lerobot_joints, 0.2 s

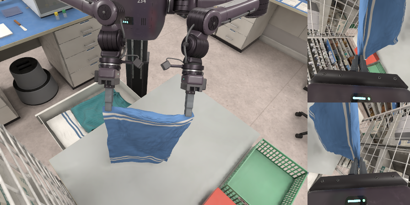R joints 122 19 -108 97 -70 -15 77, 619 -36 1303, 71 0 -71, 71 0 71, 4. L joints 122 52 -108 108 -65 -16 54, 619 220 1302, 70 -1 -71, -71 0 -70, 4. Torso joints 900. Base. Camera 985 83 1816, -61 4 -79, -3 100 7
{"right_j1.pos": 122.3, "right_j2.pos": 18.6, "right_j3.pos": -107.6, "right_j4.pos": 96.8, "right_j5.pos": -69.9, "right_j6.pos": -14.7, "right_j7.pos": 77.4, "right_grip.pos": 4, "left_j1.pos": 121.7, "left_j2.pos": 52.1, "left_j3.pos": -107.8, "left_j4.pos": 108.2, "left_j5.pos": -64.9, "left_j6.pos": -16.1, "left_j7.pos": 53.7, "left_grip.pos": 3, "t1.pos": 900.2, "forward.pos": 0.0, "left.pos": 0.0, "turn_left.pos": 0.0}

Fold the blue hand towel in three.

{"right_j1.pos": 121.1, "right_j2.pos": 19.0, "right_j3.pos": -108.1, "right_j4.pos": 96.0, "right_j5.pos": -68.2, "right_j6.pos": -15.8, "right_j7.pos": 76.3, "right_grip.pos": 0, "left_j1.pos": 120.6, "left_j2.pos": 51.3, "left_j3.pos": -108.3, "left_j4.pos": 106.9, "left_j5.pos": -63.7, "left_j6.pos": -17.1, "left_j7.pos": 52.6, "left_grip.pos": 0, "t1.pos": 900.3, "forward.pos": 0.0, "left.pos": 0.0, "turn_left.pos": 0.0}
